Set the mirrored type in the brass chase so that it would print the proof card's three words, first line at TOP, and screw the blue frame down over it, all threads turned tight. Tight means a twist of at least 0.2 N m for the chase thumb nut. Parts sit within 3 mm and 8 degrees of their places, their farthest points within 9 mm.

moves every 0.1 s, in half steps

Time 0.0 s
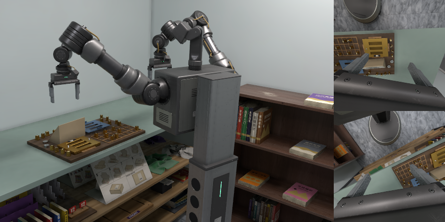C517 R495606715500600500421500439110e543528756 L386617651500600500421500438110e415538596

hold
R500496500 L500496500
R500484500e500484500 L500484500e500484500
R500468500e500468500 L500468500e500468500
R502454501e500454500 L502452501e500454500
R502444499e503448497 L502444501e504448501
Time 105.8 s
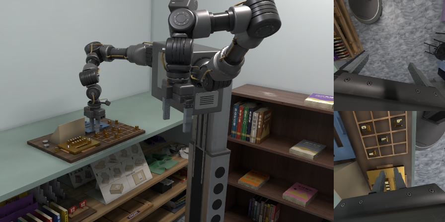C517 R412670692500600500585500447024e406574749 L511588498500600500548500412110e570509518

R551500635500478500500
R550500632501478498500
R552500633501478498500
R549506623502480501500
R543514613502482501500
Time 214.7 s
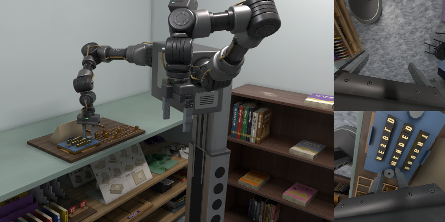C517 R404679690500600500400500497032e401574739 L511588498500600500548500412110e570509518

R500500500500514500500e498494499
R500498500500588500500
R500498500500618500500
R500498500500624500500
R500498500500624500500
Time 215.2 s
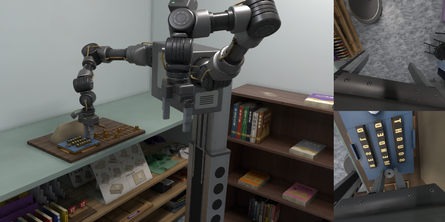C517 R404679690500600500424500566026e402575740 L511588498500600500548500412110e570509518

R500498500500624500500e502504507
R500498500499624502500
R499498502499574502507
R499498502500486500500
R499498502500412500500e497488495
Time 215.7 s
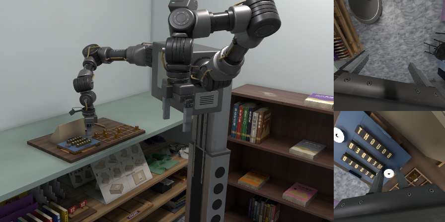C517 R404679690500600500463500593033e402577741 L511588498500600500548500412110e570509518

R500500500500380500500
R501500498500376500500
R500500500500376500500
R500500500500376500500
R500500500500376500500e497492491
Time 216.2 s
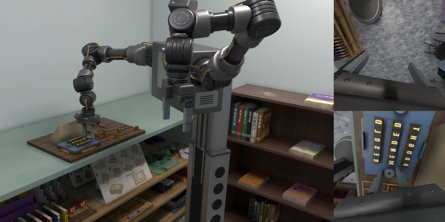C517 R404679690500600500401500516033e402575740 L511588498500600500548500412110e570509518

R500500500500426500490
R500500500500514500500
R500500500500588500500
R502500501500618500500e501504502
R500500500500624500500
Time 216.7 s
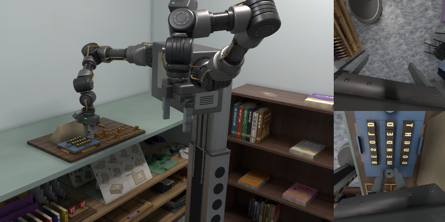C517 R404679690500600500412500548025e401575740 L511588499500600500548500412110e570509518

R500500500500624500500
R500500500500624500500
R499500502500626500500e503506505
R499500502500576500508
R499500502500490500500
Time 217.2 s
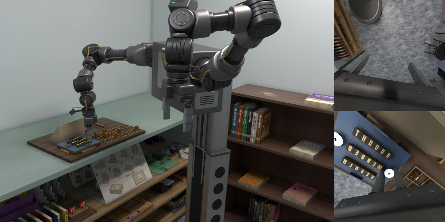C517 R404679690500600500478500597025e402576741 L511588498500600500548500412110e570509518

R499500502500418500500
R500500500500388500500
R500500500500382500500e497492491
R500500500500380500500
R500498500500382500500
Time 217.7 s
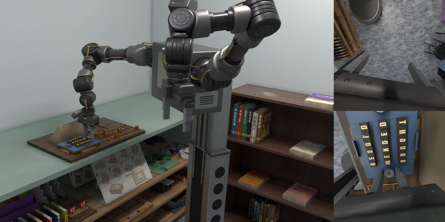C517 R404679690500600500413500550032e401575740 L511588499500600500548500412110e570509518

R501498498500382500500
R502500501500406500500e497492495
R502500501500448500500
R500500500
hold
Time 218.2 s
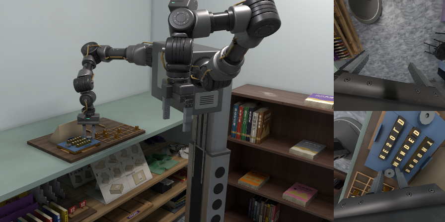C517 R404679690500600500401500490032e401574739 L511588499500600500548500412110e570509518

R500500500500500500500
hold
R500500500500506500491
R499500502500544500500
R500500500500586500500
R500500500500612500500e502506507
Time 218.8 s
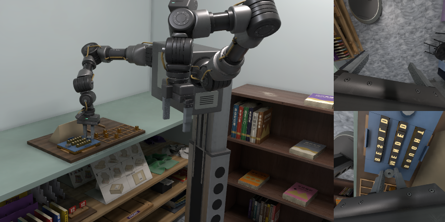C517 R404679690500600500403500526026e401575740 L511588498500600500548500412110e570509518

R500500500500616500500
R500500500500618500500
R500500500500618500500e503508505
R500500500500618500500
R499500502500604500507
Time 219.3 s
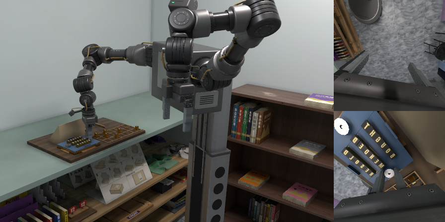C517 R404679690500600500467500595026e402576741 L511588498500600500548500412110e570509518

R499500502500528500500e499496502
R499500502500444500500
R500498500500390500500
R500500500500378500500
R500500500500376500500e497492495
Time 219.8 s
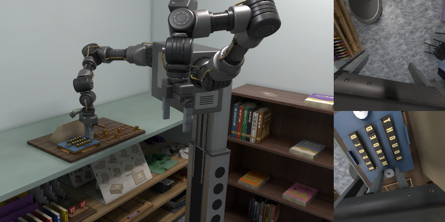C517 R404679690500600500422500563033e402576740 L511588499500600500548500412110e570509518

R500500500500376500500
R502498501500376500500
R502500501500390500490e497490497
R500500500500468500500
R500500500500556500500
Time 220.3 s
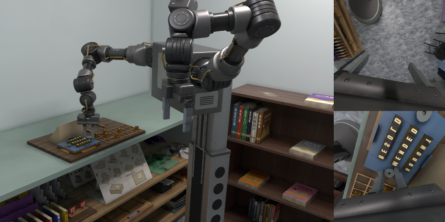C517 R404679690500600500400500501026e401574739 L511588499500600500548500412110e570509519

R500500500500610500500
R502500501500622500500e503508505
R500500500500624500500
R499500502500624500500
R499500502500626500500e502502507
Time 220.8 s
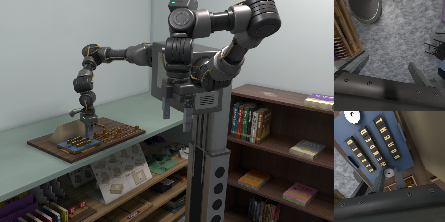C517 R404679690500600500439500579026e402576740 L511588498500600500548500412110e570509518

R499500502500610500510
R499500502500532500507
R499498502500446500500
R499498502500390500500
R500500500500376500500e497492497
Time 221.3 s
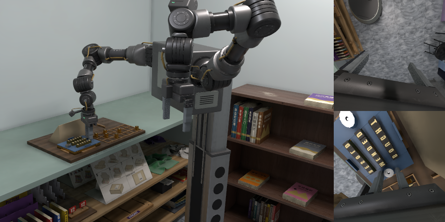C517 R404679690500600500437500578033e402576741 L511588499500600500548500412110e570509518

R500500500500374500500
R500500500500376500500
R500498500500378500500e497488497
R500500500500390500490
R500500500500468500500
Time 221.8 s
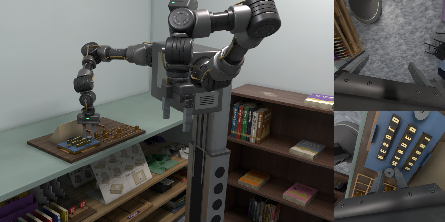C517 R404679690500600500400500493026e401574739 L511588499500600500548500412110e570509518

R500500500500554500500
R502500501500610500500e501504502
R500500500500624500500
R500500500500624500500
R500500500499624502500
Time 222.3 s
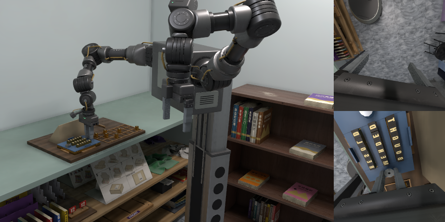C517 R404679690500600500425500566024e402575740 L511588498500600500548500412110e570509518

R499500502499624502500e503508503
R499500502500610500508
R499500502500532500500
R499500502500446500500
R499500502500390500500e497492495
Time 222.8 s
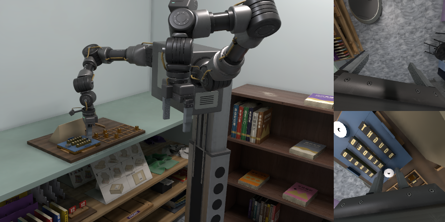C517 R404679690500600500455500589032e402577741 L511588498500600500548500412110e570509518

R500500500500376500500
R500500500500374500500
R500500500500376500500e497488491
R500500500500376500500
R500498500500390500491
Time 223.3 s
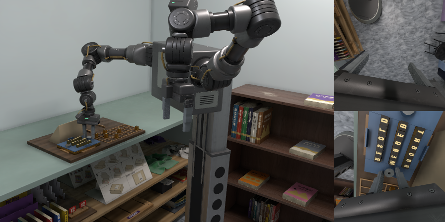C517 R404679690500600500400500506032e401574740 L511588498500600500548500412110e570509518

R500500500500468500500
R500500500500554500500
R502500501500610500500
R502500501500624500500e502506507
R500500500500624500500
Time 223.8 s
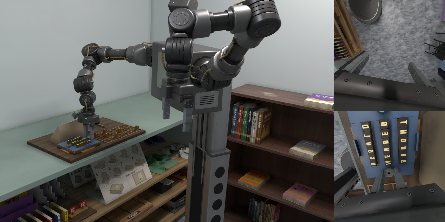C517 R404679690500600500418500557025e402575740 L511588498500600500548500412110e570509518

R500500500500624500500
R499500502500624500500e503506505
R499500502500610500507
R499500502500532500500
R498500501500446500500
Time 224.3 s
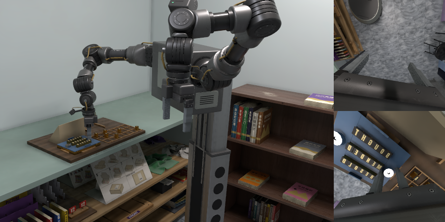C517 R404679690500600500471500596032e402577741 L511588498500600500548500412110e570509518

R498500499500390500500e496492493
R500500500500376500500
R500498500500376500500
R502498501500376500500e497490495
R500500500500376500500
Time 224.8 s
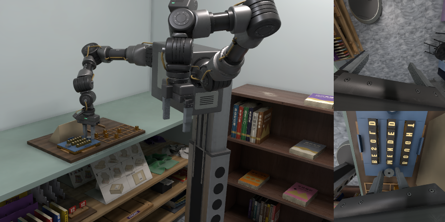C517 R404679690500600500403500526032e402575740 L511588498500600500548500412110e570509518

R500500500500390500491
R500500500500468500500
R500500500500556500500e500500500
R502500501498610499500
R500500500500624500500
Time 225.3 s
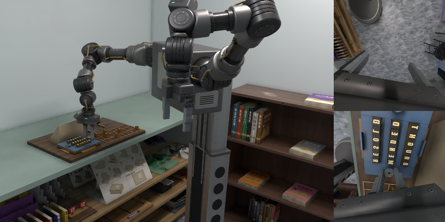C517 R404679690500600500408500539026e401575740 L511588498500600500548500412110e570509518

R500500500500624500500
R500500500500624500500e501502504
R498500499499624502500
R498500501500610500507
R498500501500536500500
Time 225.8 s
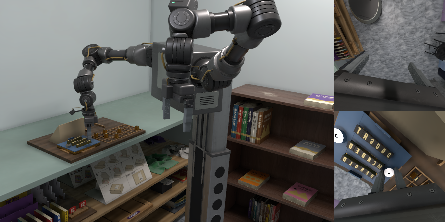C517 R404679690501600500479500598026e402576741 L511588498500600500548500412110e570509518

R498500501500450500500
R498500501499396502500e498492493
R500500500500384500500
R502498501500382500500
R502498501500382500500
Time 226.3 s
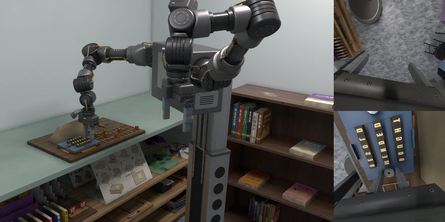C517 R404679690500600500413500550033e402575740 L511588498500600500548500412110e570509518

R500500500500382500500e497490497
R500500500500390500500
R500500500500426500500
R500500500500468500500
hold
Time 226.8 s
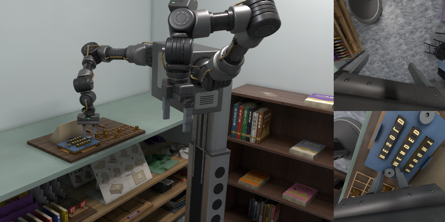C517 R404679690500600500401500489033e401574740 L511588498500600500548500412110e570509518

hold
R500500500500544500488
R500500500500588500500e501502504
R500500500500614500500
R501500502500618500500
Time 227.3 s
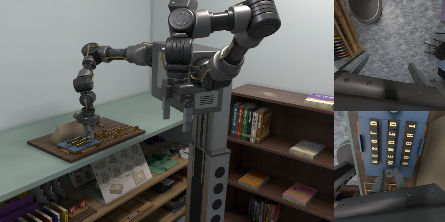C517 R404679690500600500410500544025e401575740 L511588498500600500548500412110e570509518

R499500502500620500500
R499500502500618500500e502506501
R500500500500618500500
R498500501502602501510
R498500501502528501508
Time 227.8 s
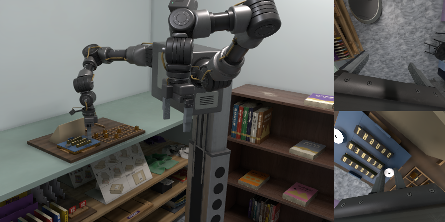C517 R404679690500600500479500598024e402577741 L511588498500600500548500412110e570509518

R498500501500444500500
R498500501499390502500e497488495
R498500501499376502500
R500500500500374500500
R502500501500374500500
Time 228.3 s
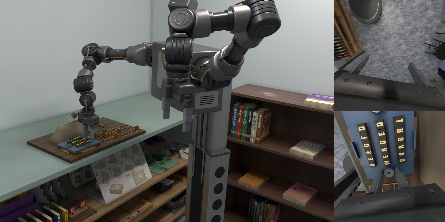C517 R404679690500600500416500554032e402575740 L511588499500600500548500412110e570509518

R500498500500376500500e497490495
R500498500500392500489
R500500500500470500500
R502500501500554500500
R502500501500610500500e501504502
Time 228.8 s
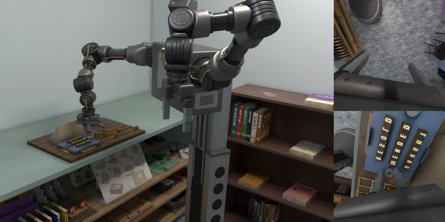C517 R404679690500600500400500510026e401575740 L511588499500600500548500412110e570509518

R502500501500622500500
R500500500500624500500
R500500500500618500500
R499500502500594500500
R499500502500564500500
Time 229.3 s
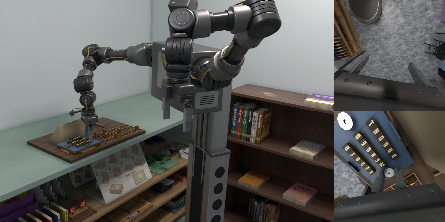C517 R404679690500600500455500589026e402577741 L511588498500600500548500412110e570509518

R499500502500548500500e499496502
R499500502500542500500
R499500502500540500500
R499500502500530500510
R499500502500480500507
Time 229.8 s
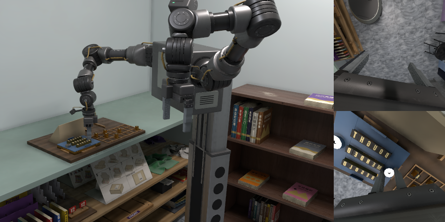C517 R404679690500600500484500599026e402577741 L511588498500600500548500412110e570509518

R499500504500422500500
R499500502500384500500e497488497
R500500500500376500500
R501500498500376500500
R500500500500376500500
